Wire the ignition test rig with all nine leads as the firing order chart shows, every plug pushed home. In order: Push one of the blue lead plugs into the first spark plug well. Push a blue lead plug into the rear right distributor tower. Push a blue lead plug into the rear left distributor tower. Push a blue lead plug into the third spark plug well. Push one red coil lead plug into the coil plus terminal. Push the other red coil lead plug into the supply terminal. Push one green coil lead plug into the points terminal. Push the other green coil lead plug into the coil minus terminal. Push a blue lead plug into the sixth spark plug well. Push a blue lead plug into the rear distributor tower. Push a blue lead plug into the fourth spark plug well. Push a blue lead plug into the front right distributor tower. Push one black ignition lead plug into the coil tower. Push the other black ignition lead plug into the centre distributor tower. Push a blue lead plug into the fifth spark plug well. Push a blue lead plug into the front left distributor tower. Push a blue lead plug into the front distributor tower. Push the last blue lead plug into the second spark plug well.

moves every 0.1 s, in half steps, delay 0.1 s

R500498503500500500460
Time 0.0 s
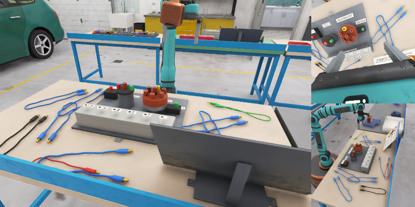C530 R522538439500600500594500467110

R502496494497498500460
R510492482493498502460
R520510459485494505460
R533542434475492508460
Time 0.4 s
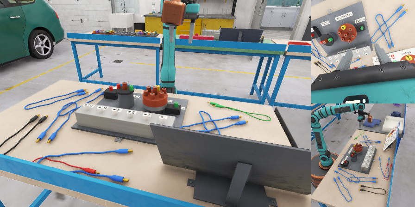C530 R523537437499600498595500468052

R542580412468488509500
R549600400462486510500
R550610396461486509500
R550614396459486507500
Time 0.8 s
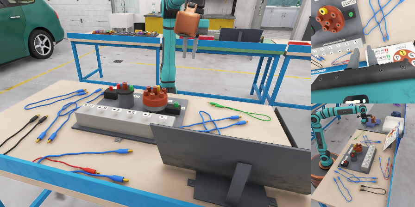C530 R530551421494598479597500475022

R549616397459486507500
R549616397459486507500
R551614398459486507500
R551614398459486504500
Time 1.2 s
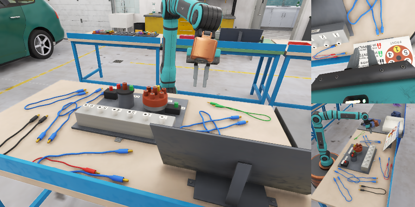C530 R539572402492590457599500483022

R551614398461486503500
R549614400459486502500
R548612404462486501500
R543608413465486501500
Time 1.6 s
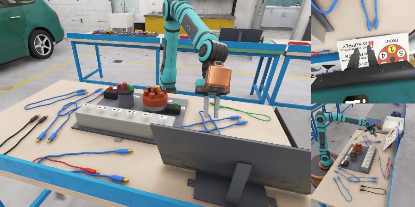C530 R547592384494577436600500491022

R535594432470488501500
R525576453479492500500
R515548476
R507522492496498499500
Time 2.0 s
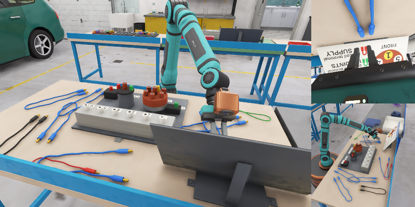C530 R553609372498565424600500497022

hold
hold
R499496502
hold
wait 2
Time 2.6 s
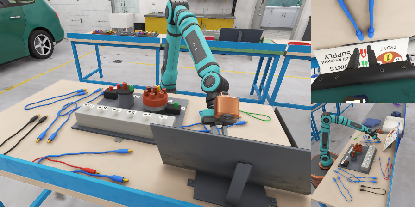C530 R554611371499565424600500498022

R497494503
hold
R497494503
R497496503
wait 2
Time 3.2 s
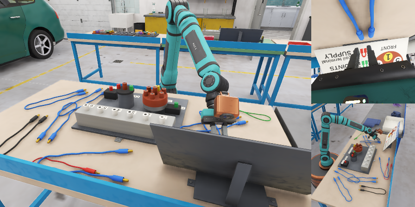C530 R553610371498565424600500498022

R499516502
R499536502
R499552502
R499550504
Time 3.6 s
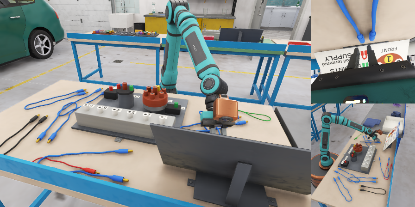C530 R553614371498565424600500498022

R499532504
hold
hold
R499498502
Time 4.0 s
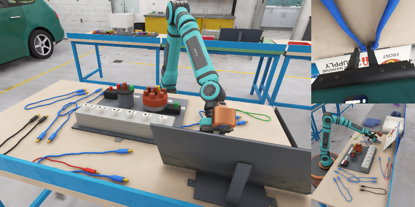C530 R553620371499565424600500498022

R499498502498500499478
hold
hold
hold
hold
